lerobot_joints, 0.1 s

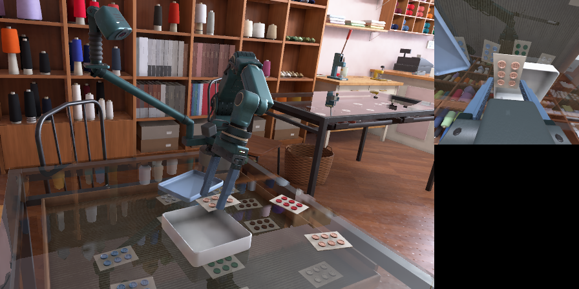R joints 16 42 79 -21 54 -100, 339 -204 67, 3 -30 -95, 99 10 0, 59. Camera 936 -536 426, -83 46 -32, 46 88 8
{"j1.pos": 15.9, "j2.pos": 42.4, "j3.pos": 79.0, "j4.pos": -20.7, "j5.pos": 53.5, "j6.pos": -100.1, "grip.pos": 74}

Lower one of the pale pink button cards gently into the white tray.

{"j1.pos": 22.1, "j2.pos": 53.4, "j3.pos": 58.2, "j4.pos": -19.9, "j5.pos": 60.9, "j6.pos": -108.7, "grip.pos": 70}
